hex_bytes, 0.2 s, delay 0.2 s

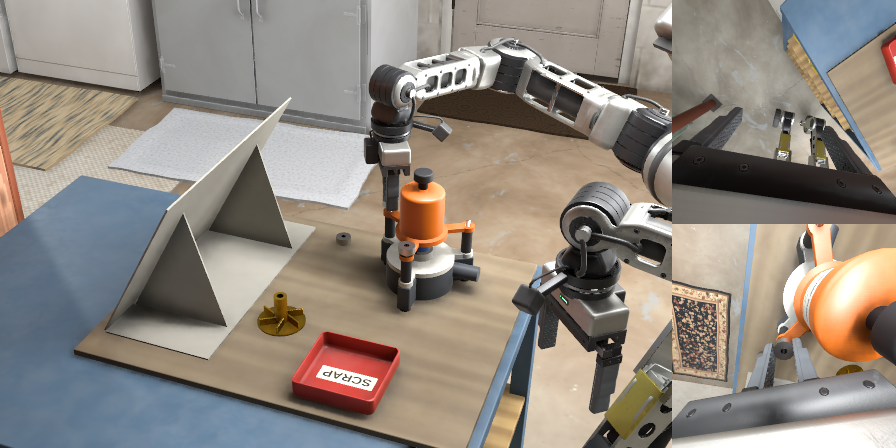R 82 817 1412, 0 100 0, 10 0 -99, 25. L 267 730 856, 0 100 0, -31 0 95, 110. Base. Camera 963, -1 52 85, 100 1 0

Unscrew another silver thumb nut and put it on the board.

7347C775A7FE7FDC41FFF800800800800800800000800800800
